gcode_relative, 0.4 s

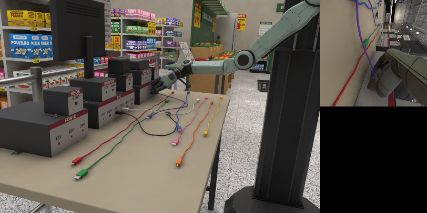R 39 -752 33, 7 -79 -61, 100 2 9, 2, tips 23 40 128, 25 69 131, 8 54 75, -14 52 67. Base. Camera 1423 -267 341, -92 -29 -25, -31 95 4

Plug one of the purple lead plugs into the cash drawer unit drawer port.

G91 G1 X0.0 Y6.4 Z14.6 A0.0 B0.0 C0.0 S6.0
M100 (thumb) 0.1 -5.6 1.3
M100 (index) -0.6 5.7 1.4
